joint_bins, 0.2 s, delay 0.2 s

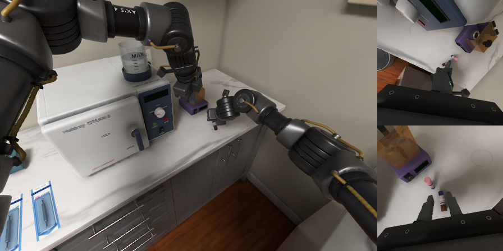R joints 72 3 -68 55 -51 -43 -81, 759 -7 55, 62 16 -77, 24 -97 0, 32. L joints 119 10 -120 82 -57 15 -125, 656 93 217, 32 -11 -94, 88 -32 34, 0. Torso joints 784. Camera 132 15 576, 72 13 -68, 17 -98 0

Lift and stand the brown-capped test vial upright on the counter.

125 125 122 116 141 137 118 74 128 128 128 128 128 128 128 0 128
